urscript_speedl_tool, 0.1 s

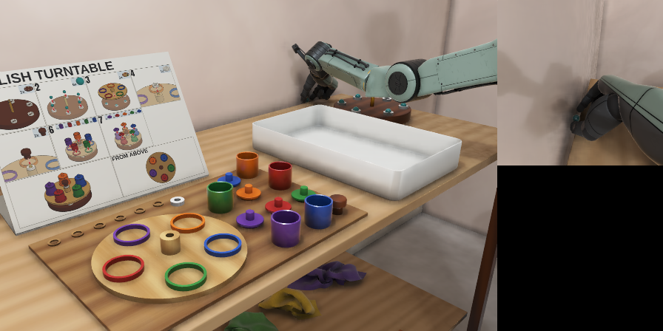R 212 426 1662, -37 81 45, 77 0 64, 13, tips 19 34 149, 21 79 150, 7 53 90, -13 48 79. Base. Camera 1245, 0 38 92, 100 1 0

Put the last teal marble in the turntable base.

speedl(in_tool([-0.001, -0.003, 0.020, 0.00, 0.00, 0.00]), a=5)
rq_move(228)
set_thumb([0.000, 0.000, 0.000])
set_index([0.000, 0.000, 0.000])
set_middle([0.000, 0.000, 0.000])
set_ring([0.000, 0.000, 0.000])
set_base([0.000, 0.000, 0.00])
